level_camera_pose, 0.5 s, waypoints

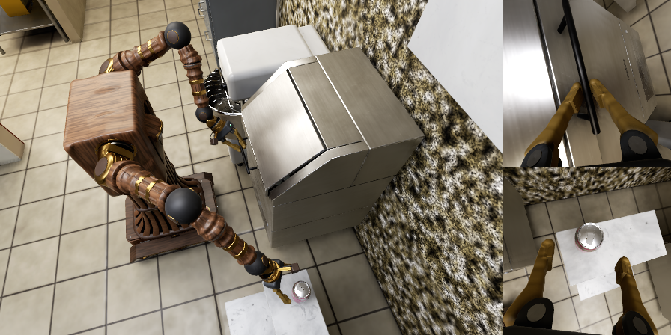R 77 1071 188, 53 84 -13, -24 0 -97, 100. L -95 1008 733, 68 65 -35, -72 67 -17, 10. Camera 1736, -4 85 53, 100 5 0
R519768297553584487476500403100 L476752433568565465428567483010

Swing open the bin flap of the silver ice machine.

L458710429523585453404513476000
